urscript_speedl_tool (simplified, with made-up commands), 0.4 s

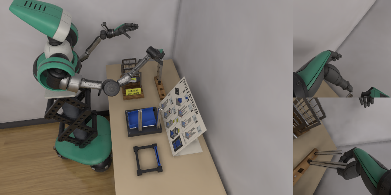R 128 949 1169, 52 85 10, -17 -1 98, 15, tips 16 31 125, 23 62 125, 6 61 126, -9 41 58, -21 41 52. L -78 835 1375, 90 5 -44, -44 29 -85, 96, tips 15 12 123, 21 -106 124, 4 -106 125, -13 -107 122, -28 -104 102. Base. Camera 1209, 2 75 66, 100 -3 0

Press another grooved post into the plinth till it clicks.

right: speedl(in_tool([0.060, -0.206, -0.054, 0.00, -0.01, -0.05]), a=5)
right: rq_move(254)
right: set_thumb([-0.003, 0.000, 0.000])
right: set_index([0.000, 0.000, 0.000])
right: set_middle([0.000, 0.000, 0.000])
right: set_ring([-0.002, 0.002, -0.002])
right: set_little([0.000, 0.000, 0.000])
left: speedl(in_tool([0.000, 0.000, 0.000, 0.00, 0.00, 0.00]), a=5)
left: rq_move(0)
left: set_thumb([0.000, 0.000, 0.000])
left: set_index([0.000, 0.000, 0.000])
left: set_middle([0.000, 0.000, 0.000])
left: set_ring([0.000, 0.000, 0.000])
left: set_little([0.000, 0.000, 0.000])
set_base([0.000, 0.000, 0.000])
